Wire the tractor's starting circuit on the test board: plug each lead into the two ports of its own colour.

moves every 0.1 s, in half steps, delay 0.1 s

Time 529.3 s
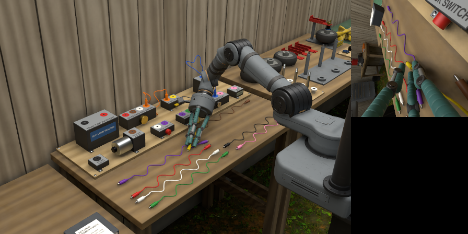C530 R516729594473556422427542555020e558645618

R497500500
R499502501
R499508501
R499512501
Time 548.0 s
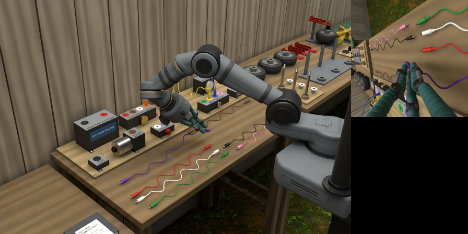C530 R528716603563572530490546412009e525632565

R563468542508528547500
R556474549508530547500e609414520
R526478553508528547500
R493482555509528545500
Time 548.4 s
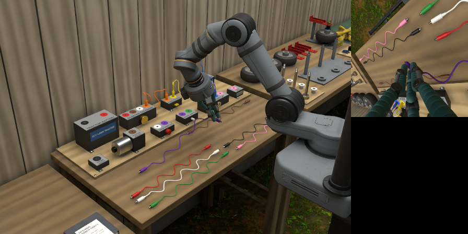C530 R541709613539589523455540421009e549608571

R468488553509528545500
R457492544508526547500
R452494537509526548500
R452496532510526549500
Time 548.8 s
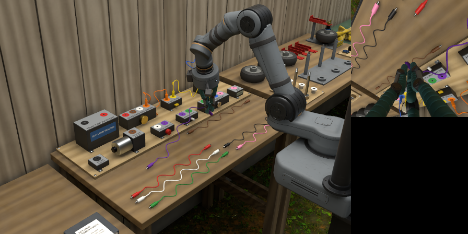C530 R534707623511596524428524435009e562602574

R452498532509526548500
R451498530509526548500
R451502530508528549500
R454504527509526548500
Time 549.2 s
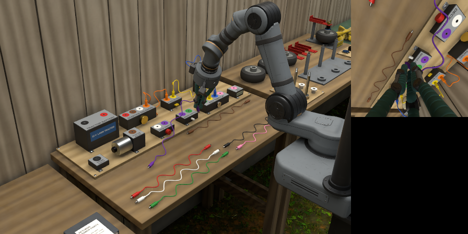C530 R523706630482593532412499453009e568599574

R462506524507522541500
R466508520506518534500
R469512520504512521500
R470514519502504510500
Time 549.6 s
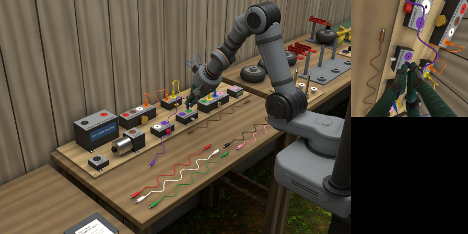C530 R515707636462583541409475468009e568600577

R476514516
R485512513
R493508507
hold
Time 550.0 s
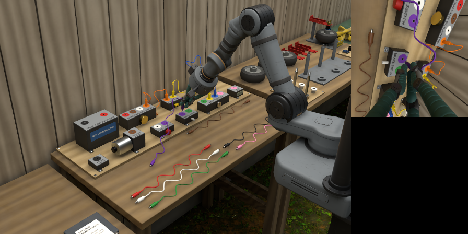C530 R511710639461582541409473468009e565603581

R500500500
hold
hold
hold
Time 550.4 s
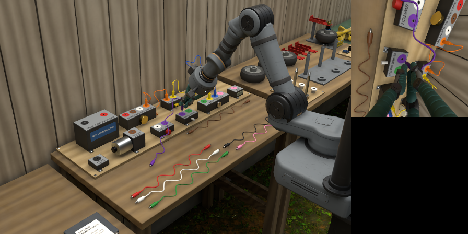C530 R511710639461582541409473468009e564603581

hold
hold
hold
hold
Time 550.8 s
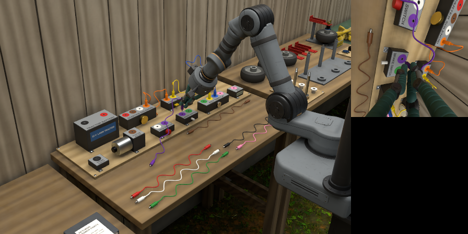C530 R511710639461582541409473468009e564603581

hold
hold
R500506497
R501514493
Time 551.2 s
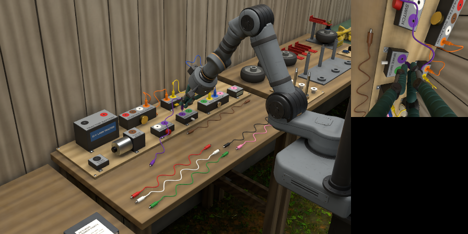C530 R511710639461582541409473468009e564603581

R501514496
R500512497
R500510500499500499500
R501510501
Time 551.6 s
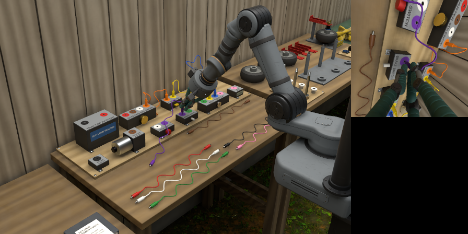C530 R511713638461582541409473468009e563604582

R500512500
R500518500
R501524499
R501528499
